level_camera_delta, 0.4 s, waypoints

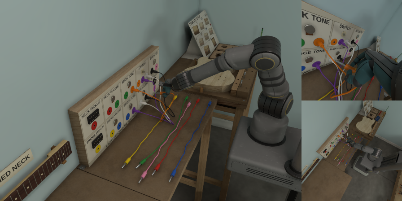R 47 632 1052, -39 90 19, 5 -18 98, 3, tips 15 27 90, 16 47 91, 5 38 53. Base. Camera 797, -1 53 84, 100 2 0

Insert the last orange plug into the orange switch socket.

R454506577511543507497t502515492i503485490m500500500
